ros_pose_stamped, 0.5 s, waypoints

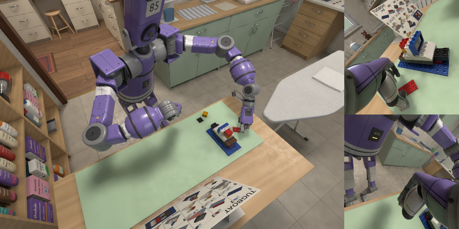R 334 -58 1004, 0 0 -100, -46 89 0, 0, tips 22 44 81, 17 48 125, 6 43 74, -10 40 66. L 604 215 906, 0 0 -100, -59 81 0, 26, tips 16 -18 107, 16 -76 107, 6 -44 74, -10 -40 66. Base. Camera 733 -429 1729, -45 42 -79, 71 71 -3
right_pose: {position: {x: 0.3342, y: -0.0577, z: 1.0041}, orientation: {x: -0.235, y: 0.972, z: 0.002, w: 0.001}}
right_gripper: {position: 0.0000}
right_thumb: {thumb_x: 0.0215, thumb_y: 0.0439, thumb_z: 0.0808}
right_index: {index_x: 0.0172, index_y: 0.0479, index_z: 0.1245}
right_middle: {middle_x: 0.0058, middle_y: 0.0432, middle_z: 0.0744}
right_ring: {ring_x: -0.0100, ring_y: 0.0401, ring_z: 0.0661}
left_pose: {position: {x: 0.6038, y: 0.2146, z: 0.9064}, orientation: {x: 0.311, y: -0.950, z: -0.002, w: 0.000}}
left_gripper: {position: 0.0263}
left_thumb: {thumb_x: 0.0160, thumb_y: -0.0183, thumb_z: 0.1066}
left_index: {index_x: 0.0162, index_y: -0.0755, index_z: 0.1073}
left_middle: {middle_x: 0.0059, middle_y: -0.0435, middle_z: 0.0740}
left_ring: {ring_x: -0.0100, ring_y: -0.0405, ring_z: 0.0658}
base: {forward: 0.0000, left: 0.0000, turn_left: 0.000}

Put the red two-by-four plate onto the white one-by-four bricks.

right_pose: {position: {x: 0.3311, y: -0.0592, z: 1.0013}, orientation: {x: -0.239, y: 0.971, z: 0.001, w: -0.002}}
right_thumb: {thumb_x: 0.0212, thumb_y: 0.0446, thumb_z: 0.0812}
right_index: {index_x: 0.0171, index_y: 0.0484, index_z: 0.1257}
right_middle: {middle_x: 0.0058, middle_y: 0.0432, middle_z: 0.0743}
right_ring: {ring_x: -0.0099, ring_y: 0.0408, ring_z: 0.0667}
left_pose: {position: {x: 0.6039, y: 0.2163, z: 0.8617}, orientation: {x: 0.311, y: -0.950, z: -0.002, w: 0.000}}
left_gripper: {position: 0.0266}
left_thumb: {thumb_x: 0.0168, thumb_y: -0.0178, thumb_z: 0.1068}
left_index: {index_x: 0.0157, index_y: -0.0756, index_z: 0.1073}
left_middle: {middle_x: 0.0059, middle_y: -0.0428, middle_z: 0.0741}
left_ring: {ring_x: -0.0093, ring_y: -0.0405, ring_z: 0.0658}
base: {forward: 0.0001, left: 0.0000, turn_left: 0.000}
